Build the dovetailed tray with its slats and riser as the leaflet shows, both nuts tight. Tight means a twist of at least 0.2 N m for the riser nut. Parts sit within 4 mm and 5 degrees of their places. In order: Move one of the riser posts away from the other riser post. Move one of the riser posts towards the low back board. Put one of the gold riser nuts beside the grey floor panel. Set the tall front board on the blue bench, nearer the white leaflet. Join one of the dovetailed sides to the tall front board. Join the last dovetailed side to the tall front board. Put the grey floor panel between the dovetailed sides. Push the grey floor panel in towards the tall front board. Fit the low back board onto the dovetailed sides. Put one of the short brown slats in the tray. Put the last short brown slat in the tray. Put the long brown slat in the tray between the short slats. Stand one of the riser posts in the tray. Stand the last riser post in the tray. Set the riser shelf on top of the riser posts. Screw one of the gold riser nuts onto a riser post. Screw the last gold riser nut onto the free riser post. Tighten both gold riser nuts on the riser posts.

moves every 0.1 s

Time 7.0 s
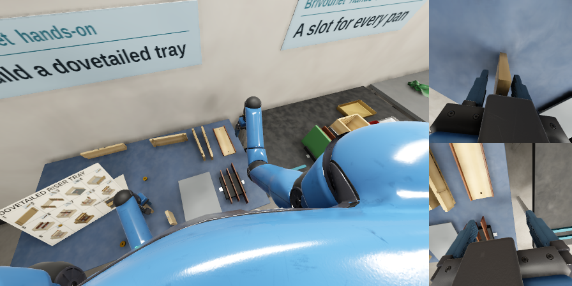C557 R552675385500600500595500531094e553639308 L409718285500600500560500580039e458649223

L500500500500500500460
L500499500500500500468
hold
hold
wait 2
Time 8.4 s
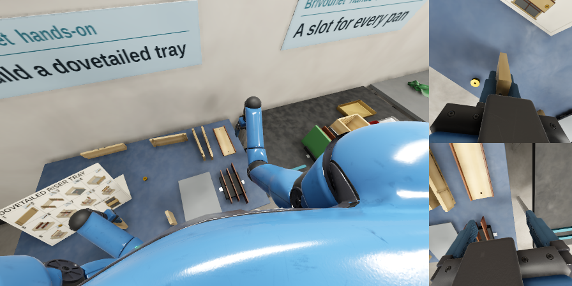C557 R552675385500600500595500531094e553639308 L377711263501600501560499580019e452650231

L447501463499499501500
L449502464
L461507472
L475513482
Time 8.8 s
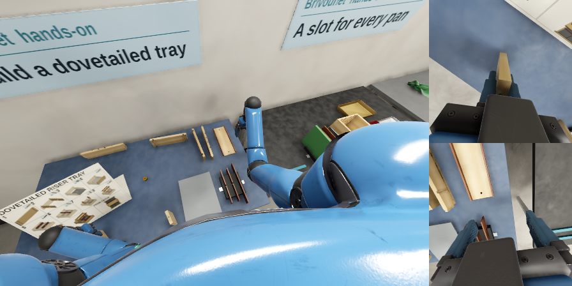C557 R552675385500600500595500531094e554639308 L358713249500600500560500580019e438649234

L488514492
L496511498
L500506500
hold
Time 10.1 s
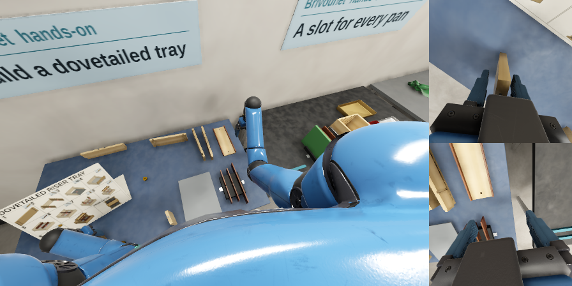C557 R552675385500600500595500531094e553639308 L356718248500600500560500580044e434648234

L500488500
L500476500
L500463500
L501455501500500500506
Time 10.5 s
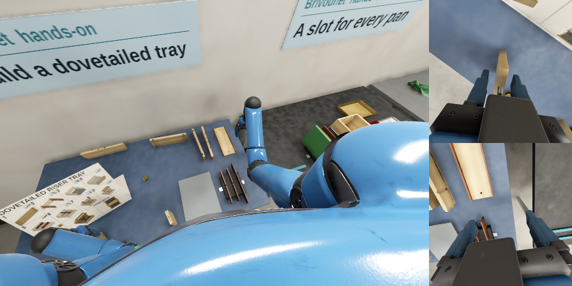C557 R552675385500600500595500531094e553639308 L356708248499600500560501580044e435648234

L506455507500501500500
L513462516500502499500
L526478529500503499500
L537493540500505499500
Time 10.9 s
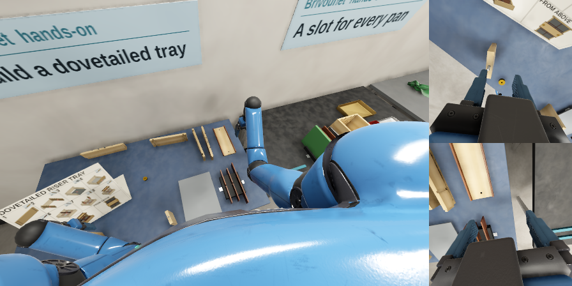C557 R552675385500600500595500531094e553639308 L363692256500600500562500578050e438649235

L545500543500506500500
L549501540501506500500
L552501534501506499500
L555501528500506499500
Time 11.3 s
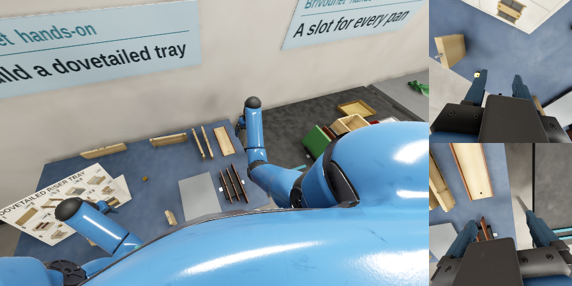C558 R552675384500600500595500531094e553639308 L380692271499600500568501573050e450650232

L557501522500506499500
L559501515501506499500
L561501508501507499500
L562501501501507499500
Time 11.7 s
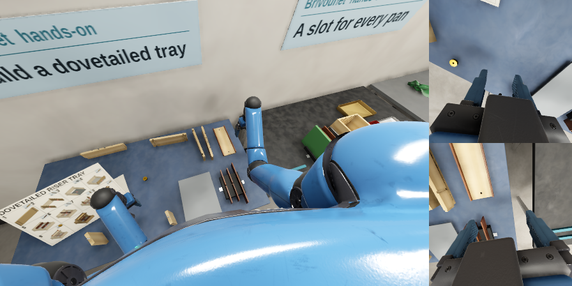C557 R552675385500600500595500531094e553639308 L406692280499600499575501566050e460649221

L562502494501506499500
L561502489500506499500
L558501485500505499500
L552501483501505499500
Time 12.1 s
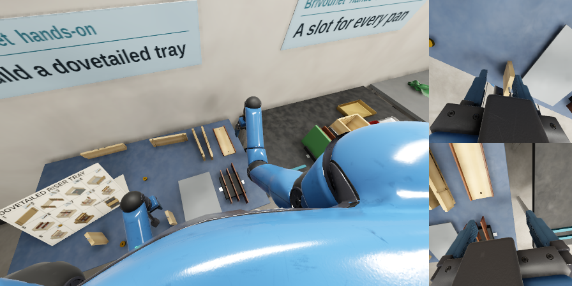C557 R552675385500600500595500531094e553639308 L436692276499600499581501558050e461644201

L538501485501504499500
L525501489500502499500
L513500494
L504500498
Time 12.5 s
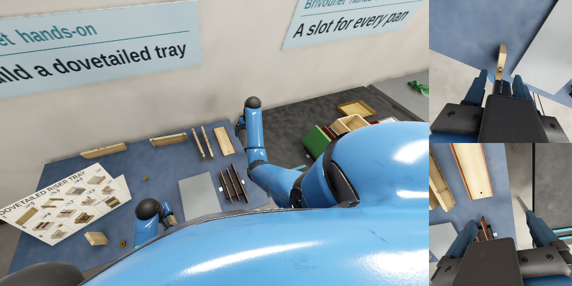C557 R552675385500600500595500531094e553639308 L448692271499600500583501555050e455641192

hold
hold
L500511501
L498521501
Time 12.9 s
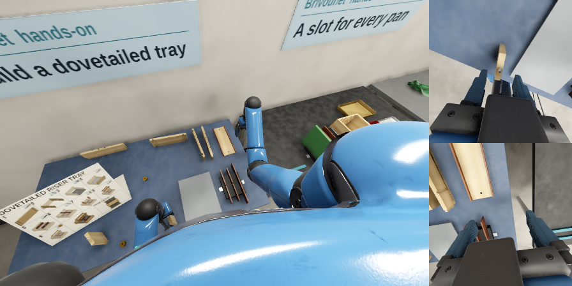C557 R552675385500600500595500531094e553639308 L448694271500600500583500555050e455641192

L498527500
L499529500
L500525500
L501520500
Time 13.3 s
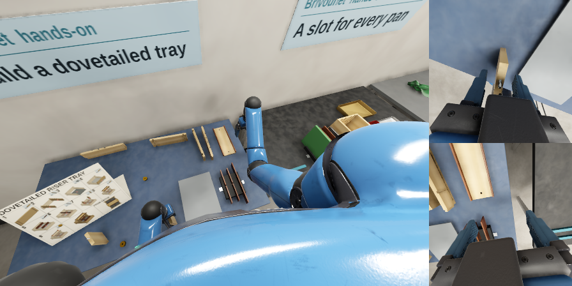C557 R552675385500600500595500531094e553639308 L447706272500600500583500555050e455641192

L501516500
L500513500
L500512499
L500512499
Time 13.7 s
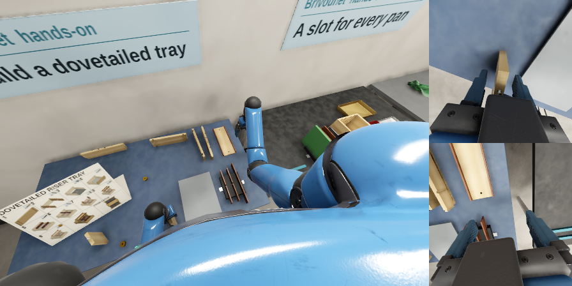C557 R552675385500600500595500531094e553639308 L448713272500600500583500555050e455642193

L500512500
L500510500
L500506500
hold
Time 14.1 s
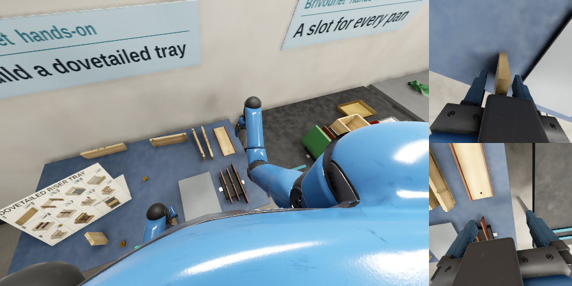C557 R552675385500600500595500531094e553639308 L448717271500600500583500555050e455642194

hold
L500500500500500500460
L500500499500500500460
L500500500500500500460
L500499500
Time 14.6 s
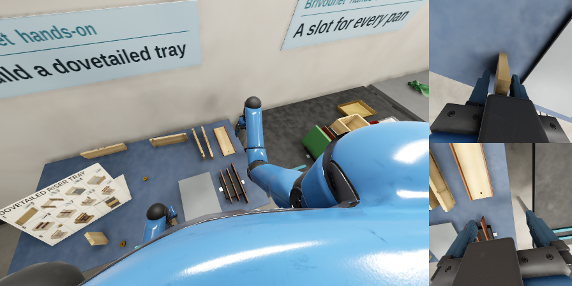C557 R552675385500600500595500531094e553639308 L448718272500600500583500555033e455642194

L500499500500500500460
hold
hold
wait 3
L500489503
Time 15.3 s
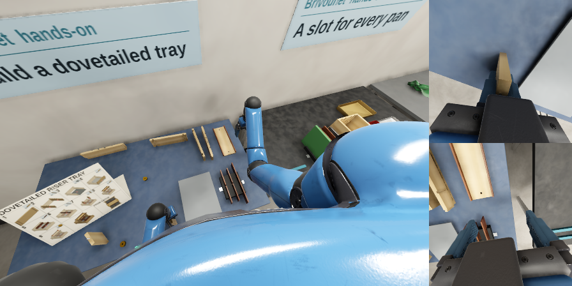C557 R552675385500600500595500531094e553639308 L448717272500600500583500555019e455642194

L501479508
L504479525500501500500
L507483543
L509488554500502500500
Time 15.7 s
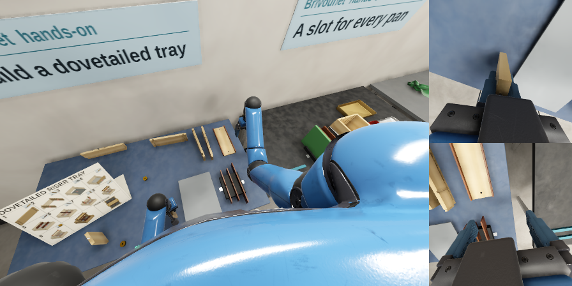C557 R552675385500600500595500531094e553639308 L449709283500600500584500554019e453645203

L509492559500502500500
L509496560500502500500
L510498559500502499500
L510498559500502499500
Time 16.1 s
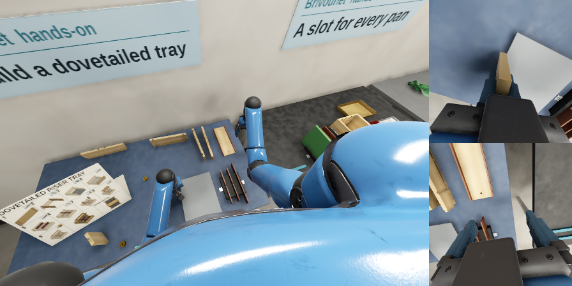C558 R552675384500600500595500531094e553639307 L453707309500600500586500552019e452650229

L510498559501502500500
L510499559501502500500
L509500558501502500500
L509505556501502500500
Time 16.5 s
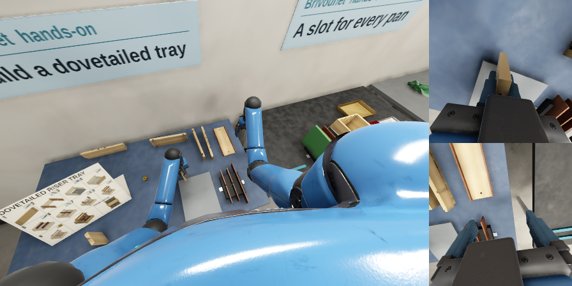C557 R552675385500600500595500531094e553639308 L457707335500600500587500549019e453646256

L508511551
L506516535501501500500
L503520518
L501518507
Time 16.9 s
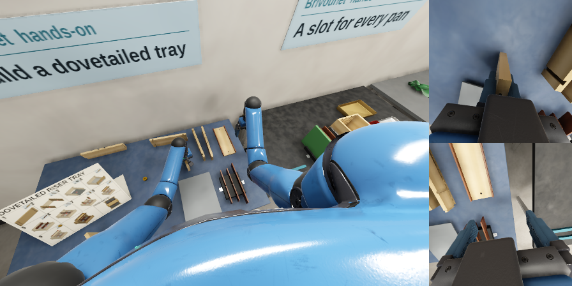C558 R552675384500600500595500531094e553639307 L460714351500600500588500548019e455639273

L500511500
L499505498
hold
hold
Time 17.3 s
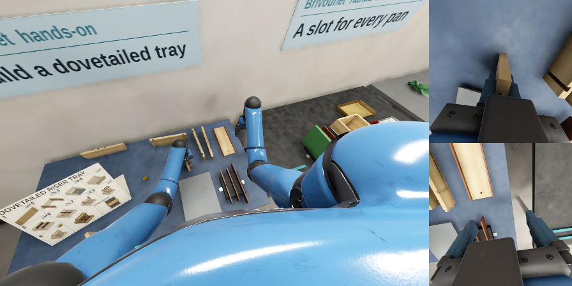C557 R552675385500600500595500531094e553639308 L460717352500600501588500548019e455639275

hold
L500501500500500500525
hold
L500501500500500500500
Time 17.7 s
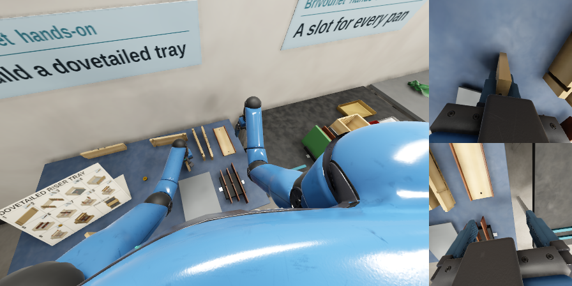C557 R552675385500600500595500531094e553639308 L460717352500600500588500548019e455638275

hold
hold
hold
hold
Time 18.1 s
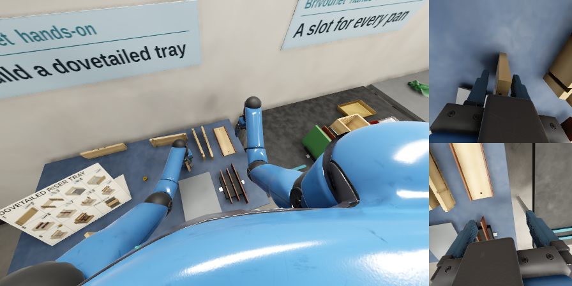C557 R552675385500600500595500531094e553639308 L460718352500600500588500548044e455638275

hold
L500493499
L500482499
L500470500
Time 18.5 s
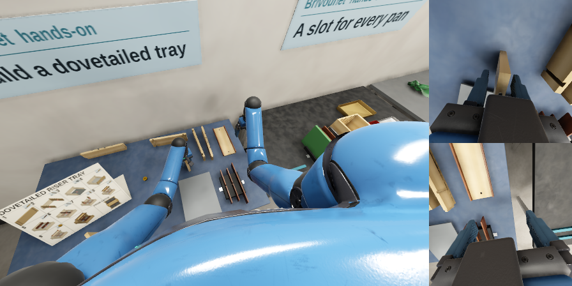C557 R552675385500600500595500531094e553639308 L460712352500600500588500548044e455639274

L500459501
L495455498500498500503
L487458495499495500500
L473472491499490500500
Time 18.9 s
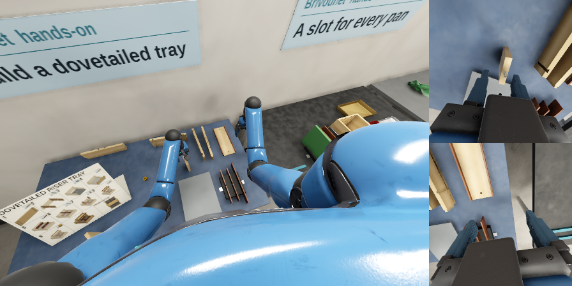C557 R552675385500600500595500531094e553639308 L456694351500600501585500552046e453641271

L456494486499484500500
L446511483500480500500
L444519483500479500500
L446522482500479500500
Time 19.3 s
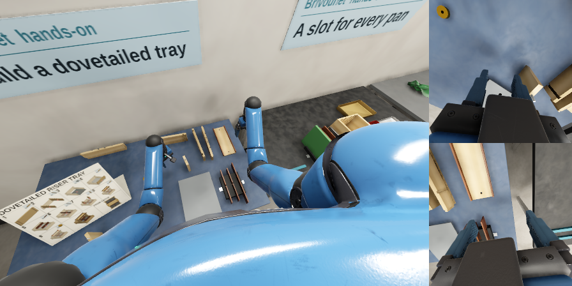C557 R552675385500600500595500531094e553639308 L436698344500600500569499573047e447643265

L447522482500480501500
L447522483499480501500
L447522483500480500500
L448522484500480501500
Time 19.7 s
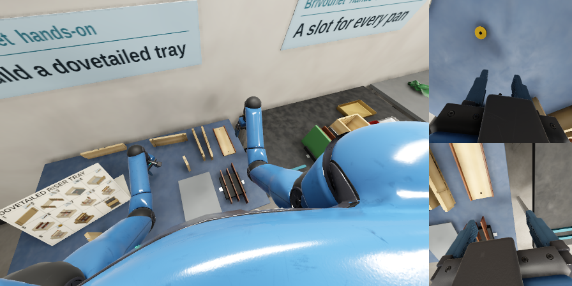C557 R552675385500600500595500531094e553639308 L409709335501600500539500592047e440644262

L450521484500481501500
L458517487500484501500
L471512490500489501500
L483506495500494501500
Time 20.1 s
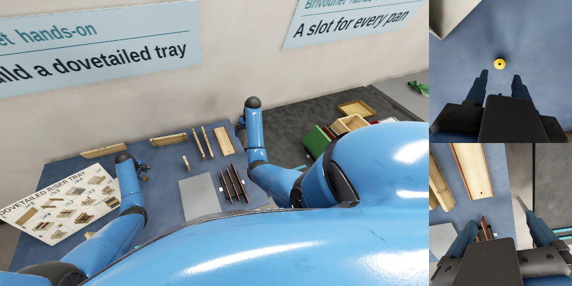C557 R552675385500600500595500531094e554639308 L393716330500600500519500598047e434642263

hold
hold
L501499500500500500500
L500500500
hold
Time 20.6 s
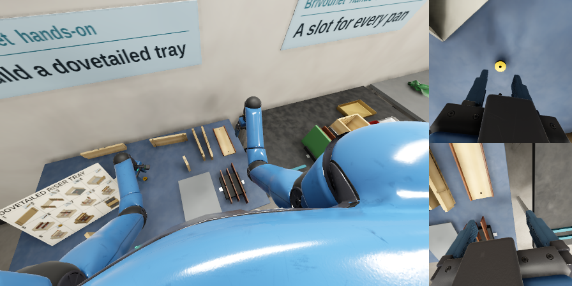C557 R552675385500600500595500531094e553639308 L392716330500600500518500598047e432642263

hold
L499507500
L499516499
L499522499
